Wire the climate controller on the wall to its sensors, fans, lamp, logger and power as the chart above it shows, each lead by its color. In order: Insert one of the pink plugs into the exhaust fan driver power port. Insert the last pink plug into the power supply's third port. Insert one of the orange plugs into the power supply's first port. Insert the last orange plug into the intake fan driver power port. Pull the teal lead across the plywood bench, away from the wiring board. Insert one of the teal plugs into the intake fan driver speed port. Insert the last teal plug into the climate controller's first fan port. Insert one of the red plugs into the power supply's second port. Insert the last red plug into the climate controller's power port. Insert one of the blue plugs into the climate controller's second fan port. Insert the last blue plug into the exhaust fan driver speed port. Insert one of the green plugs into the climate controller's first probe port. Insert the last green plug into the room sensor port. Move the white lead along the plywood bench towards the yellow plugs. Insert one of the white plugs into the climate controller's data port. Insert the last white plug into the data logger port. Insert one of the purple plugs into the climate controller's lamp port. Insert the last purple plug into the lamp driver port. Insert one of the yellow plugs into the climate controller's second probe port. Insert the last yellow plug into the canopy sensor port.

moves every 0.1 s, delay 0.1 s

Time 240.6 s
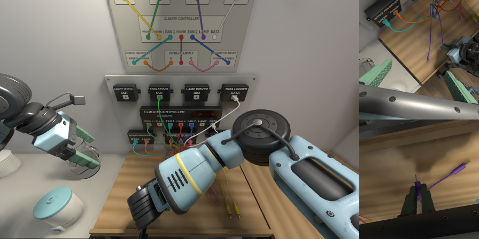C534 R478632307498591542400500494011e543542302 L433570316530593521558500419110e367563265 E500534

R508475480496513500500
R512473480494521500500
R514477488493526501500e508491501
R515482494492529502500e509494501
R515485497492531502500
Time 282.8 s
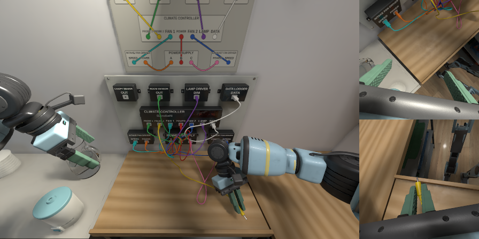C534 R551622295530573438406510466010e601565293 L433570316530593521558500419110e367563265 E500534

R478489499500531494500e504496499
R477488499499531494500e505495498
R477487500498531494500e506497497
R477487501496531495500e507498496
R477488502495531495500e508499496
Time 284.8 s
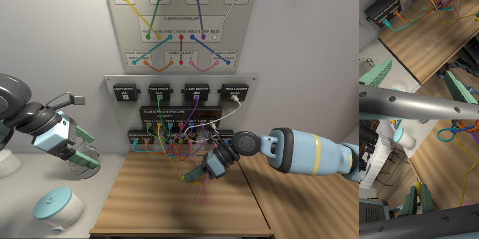C534 R503596309422562487532556576010e616554285 L433570316530593521558500419110e367563265 E500534

R486490512495523502500
R488491510496520503500
R489492509497518503500e495491504
R490492508496518503500e495511504
R489491511496521503500e494531505
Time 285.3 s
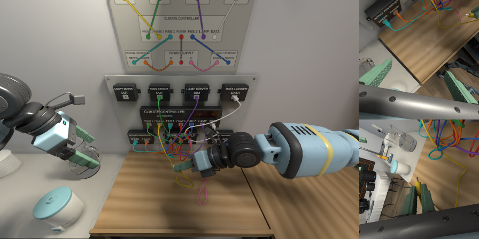C534 R497592315420559513555562556010e613542287 L433570316530593521558500419110e367563265 E500534

R487490514497525504500e488543507
R484487517498528506500
R481484520498531507500
R476481522498529507500
R471477523499525506500
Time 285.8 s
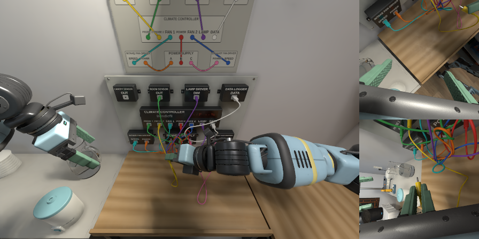C534 R489586322428555543568569525010e603560293 L433570316530593521558500419110e367563265 E500534

R468476523499518504500e449495521
R466476521500511502500e453487518
R466476520500506501500e459484513
R466477519e463484509
R466477520e465483507
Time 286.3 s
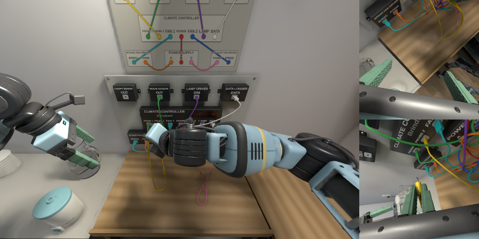C534 R471573334443551565566575499010e578557302 L433570316529593521558500419110e367563265 E500534

R467478520e466484505
R469477521e468484503
R471477522e470484501
R476482520e474487499
R482485517e481489498
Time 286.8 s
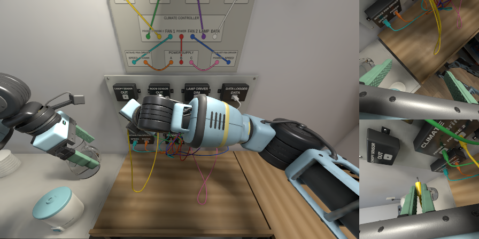C534 R454560346444551565566575499010e560548304 L433570316529593521558500419110e367563265 E500534

R489491512
R496497506
R499499501
hold
hold
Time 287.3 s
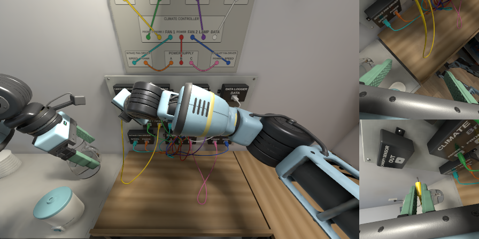C534 R448557351443551565566575499010e554546304 L433571316530593521558500419110e367563265 E500534

hold
hold
R495495507
R490489515501501500500
R486486519502502500500
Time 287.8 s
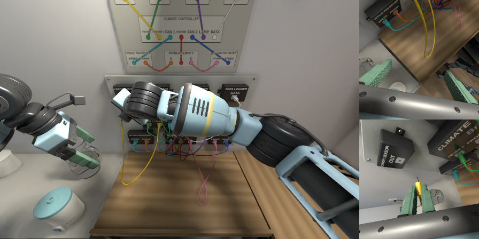C534 R447556352443551565566575499010e553545304 L433570316530593521558500419110e367563265 E500534

R486487519502503500500
R491490517502502500500
R496495514
R500498508
R500499503
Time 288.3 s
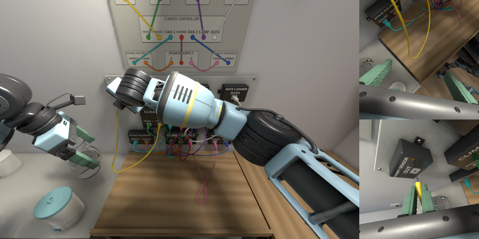C534 R442551362446549568567575499010e544542302 L433571316530593521558500419110e367563265 E500534

hold
hold
hold
hold
R500500504500501500500
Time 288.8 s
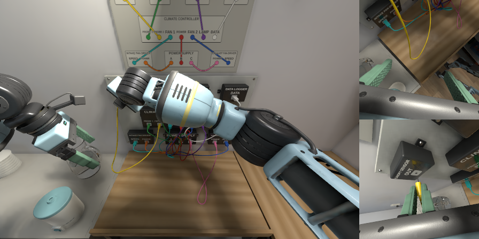C534 R442550362446549568566575500010e543542302 L433570316530593521558500419110e367563265 E500534

R500500508501502500500
R499499509
R499500509
R500500509
R500500509
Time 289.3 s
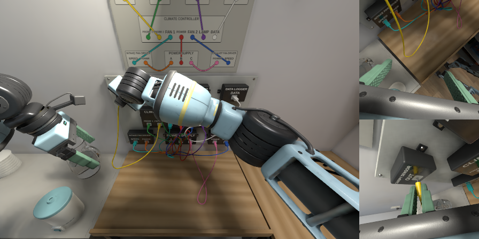C534 R442550366447548570566575499010e541542302 L433570316530593521558500419110e367563265 E500534

hold
hold
R500500508
R500500512e498497499
R500501512502501501500
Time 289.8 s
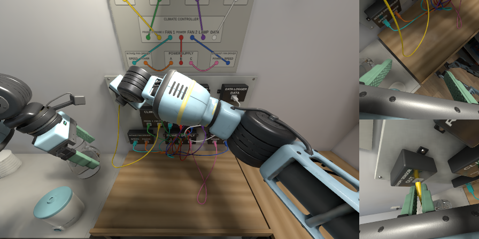C534 R441550368447549569567575499011e540542302 L433570316530593521558500419110e366563265 E500534

R500501510
R500500504
R500500502500500500500
R500500500
R500500498
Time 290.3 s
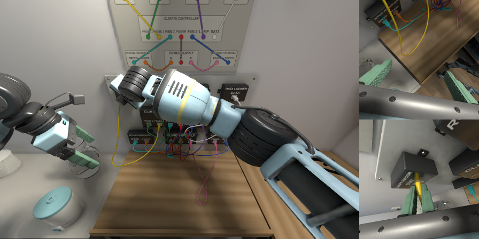C534 R442550368447548569566575499011e541541301 L433570316530593521558500419110e367563265 E500534

hold
R500500498
hold
hold
R500500497500500500513 L498492504502498498500
R501499496 L496484508504496495500
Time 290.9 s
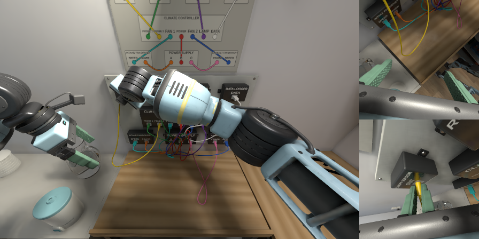C534 R442550368447548570566575499011e541541301 L433570316530593521558500419110e367563264 E500534

R506495492 L493473514507494491500
R511490486 L491466519509492489500
R514487477 L491462521510491489500
R517486469499500500540e524491503 L491463520510492489500
R519488460499499499540e526490503 L493471516508494491500
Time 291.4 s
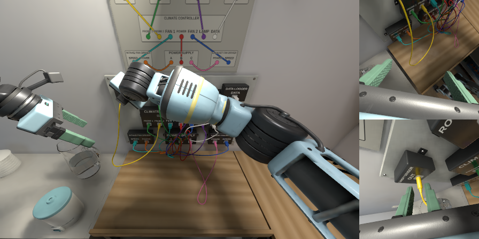C534 R446546362447548570566575499024e547540303 L429556324540584537567500426110e365560263 E500534

R522491455500498497540e528492502 L495481510505495495500
R535497463500495493540e537496502 L498492505503497498500
R550498474500491490540e551493499
R559503485499489488529e558496496
R561502489500489488500e556498492 L501499500
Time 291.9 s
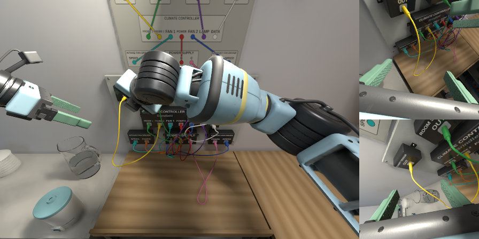C534 R463542343446552566572569504095e566536304 L427547329544576547573500431110e365559263 E500534

R561504491500489487500e556499488
R560503492501488487500e553499484
R561503492501488487500e553500480
R562503492502489487500e550501477
R562503492503489487500e548503474
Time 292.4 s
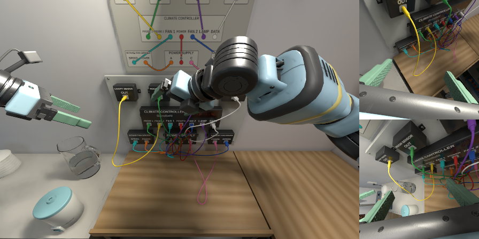C534 R495544337446564555583551522110e596536296 L427546329544576547573500431110e365559263 E500534

R561503492503488488500e546502470
R561503492503488488500
R562502492504489488500
R562502492505489488500
R562502493505489488500
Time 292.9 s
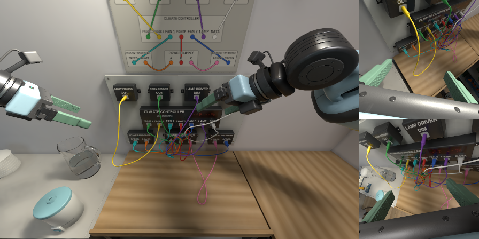C534 R528545333450572549585531542110e620538280 L427547329544576547573500431110e365559263 E500534

R562503493505489488500
R561502493506489489500
R557502494506490490500e523503461
R552501494505491491500e518501465
R539501496504493493500e512501474
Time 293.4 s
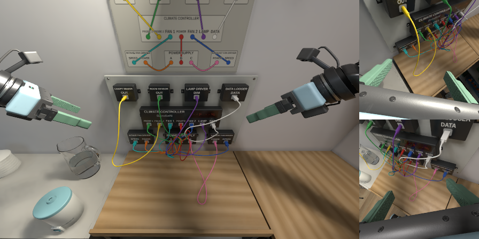C534 R560546329455576547579509561110e636542259 L427547329544576547573500431110e365559263 E500534

R526501497503495495500
R513500499
hold
hold
hold
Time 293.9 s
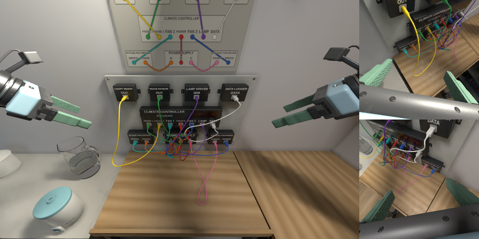C534 R573546328457577547574500568110e640542251 L427547329544576547573500431110e365559263 E500534

hold
hold
hold
hold
hold
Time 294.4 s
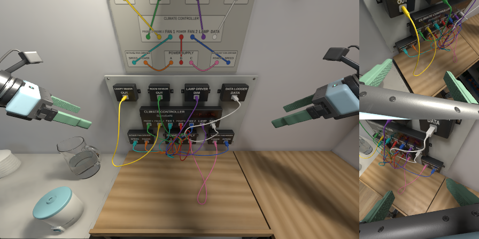C534 R573546328457577547574500567110e640542251 L427547329544576547573500431110e365559263 E500534

hold
hold
hold
hold
hold
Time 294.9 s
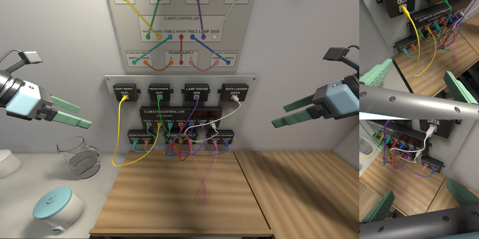C534 R573546328457577547574500567110e640542251 L427547329544576547573500431110e365559263 E500534

done
